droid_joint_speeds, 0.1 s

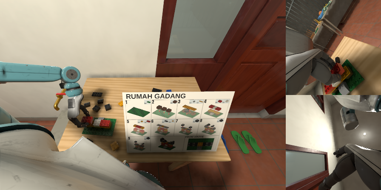R joints -11 15 23 140 -30 40 30, 377 -242 430, 90 21 38, -43 54 72, 96, tips 15 -12 123, 21 106 124, 4 106 125. L joints 90 92 -115 112 112 -79 -149, 231 401 79, 10 -22 -97, 91 42 0, 26, tips 16 -26 124, 20 -67 125, 4 -67 125. Torso joints 280. Base. Head 29 52. Camera 145 36 586, 55 30 -78, 48 -88 0

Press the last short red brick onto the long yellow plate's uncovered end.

[0.00, 0.00, 0.00, 0.00, 0.00, 0.00, 0.00, 0.00, 0.000, 0.000, 0.000, 0.000, 0.000, 0.000, 0.000, 0.000, 0.000, -0.09, -0.12, -0.06, -0.09, -0.01, 0.14, -0.08, 0.89, 0.000, 0.000, 0.000, 0.000, 0.000, 0.000, 0.000, 0.000, 0.000, 0.000, 0.000, 0.000, 0.00, 0.00, 0.00]
